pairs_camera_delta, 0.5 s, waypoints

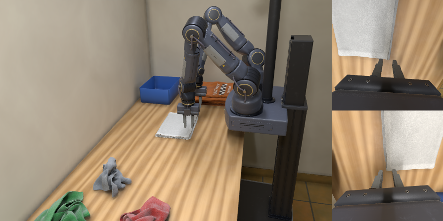R 187 -29 1801, 5 91 42, -97 -5 23, 27. L 120 78 1574, 5 91 42, 97 5 -23, 27. Base. Camera 809, -5 -91 -41

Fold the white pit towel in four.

R: position x=-16 y=+17 z=-68 rotation rx=+1.2 ry=+23.8 rz=+14.4 grip=+4 | L: position x=-100 y=-17 z=+18 rotation rx=-3.0 ry=-24.3 rz=-12.6 grip=+4
